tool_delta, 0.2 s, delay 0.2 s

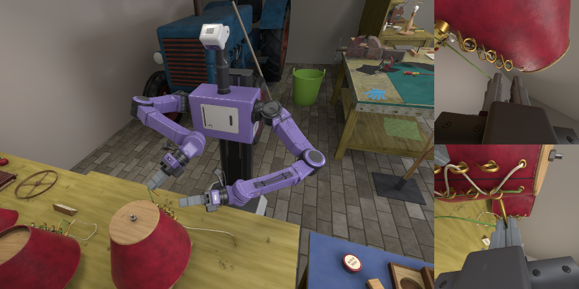R -272 551 506, -72 40 -57, -10 -87 -48, 5. L -165 592 461, -97 -10 -22, 22 -74 -64, 17. Base. Camera 787, -5 61 79, 100 8 0

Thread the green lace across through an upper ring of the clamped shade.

R530509511480497474495 L500500500 B500500500
